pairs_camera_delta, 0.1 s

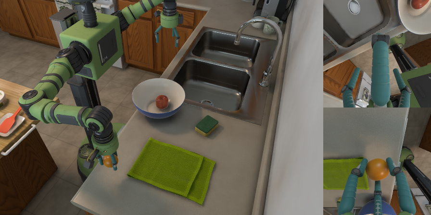R -187 198 914, 0 72 70, -99 8 -8, 52. L 37 -328 1239, 1 71 70, -40 64 -65, 102. Camera 873, -1 -71 -70

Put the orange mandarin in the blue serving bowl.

R: position x=+14 y=-30 z=+15 rotation rx=+0.0 ry=-1.4 rz=-1.4 grip=-6 | L: position x=+0 y=+0 z=+0
